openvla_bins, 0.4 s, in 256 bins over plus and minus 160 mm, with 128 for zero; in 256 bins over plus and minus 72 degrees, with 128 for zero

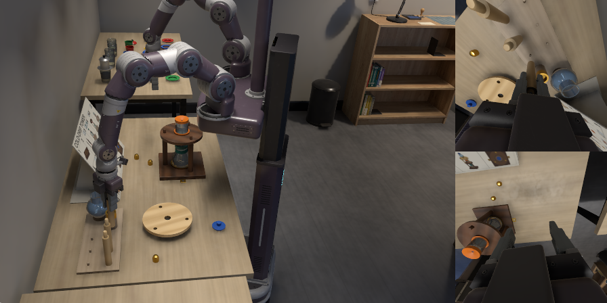R -334 -309 1984, -5 85 53, -23 -52 82, 74. L -401 183 1485, -7 85 52, -81 -35 47, 21. Base. Camera 1103, 6 -85 -52

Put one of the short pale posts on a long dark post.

128 128 128 128 128 128 200 157 59 160 128 128 128 32 128 128 128
